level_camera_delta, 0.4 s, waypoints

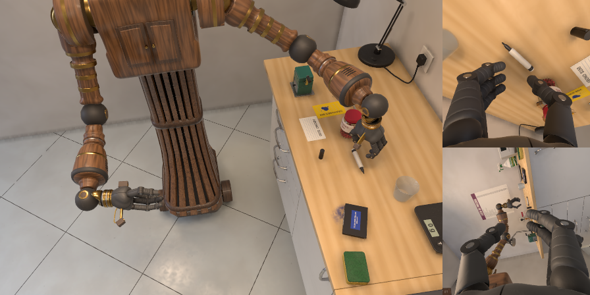R -292 1036 618, 100 4 4, -4 98 17, 36, tips 0 -28 145, 23 26 146, 0 26 146, -23 101 130. L 439 1061 804, 13 99 9, -72 3 70, 37, tips 0 29 145, 23 -27 146, 0 -26 146, -23 -26 146. Camera 1165, -6 79 62, 100 7 0

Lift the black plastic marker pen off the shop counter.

R499485509528492497499t500500500i500500500m500500500r500502499 L501519499491450504499t500500500i500500500m500500500r500500500
